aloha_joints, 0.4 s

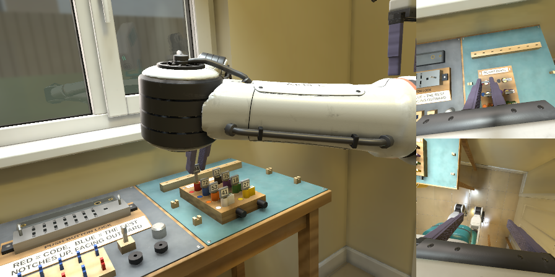R joints 143 47 -94 107 -43 111 -112, 304 -205 1145, 0 0 -100, 0 -100 0, 128. L joints 103 56 -92 100 -99 79 -135, 568 292 949, 42 0 -91, 0 -100 0, 23. Torso joints 279. Base. Camera -37 627 1174, 83 -52 -22, -55 -83 -9
[1.795, 0.979, -1.609, 1.750, -1.722, 1.386, -2.351, 0.18, 2.499, 0.820, -1.644, 1.868, -0.755, 1.935, -1.960, 1.00, 0.279, 0.000, 0.000, 0.000]

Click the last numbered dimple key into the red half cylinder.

[1.781, 0.982, -1.614, 1.756, -1.734, 1.371, -2.345, 0.00, 2.499, 0.821, -1.644, 1.869, -0.755, 1.935, -1.960, 1.00, 0.279, 0.000, 0.000, 0.000]
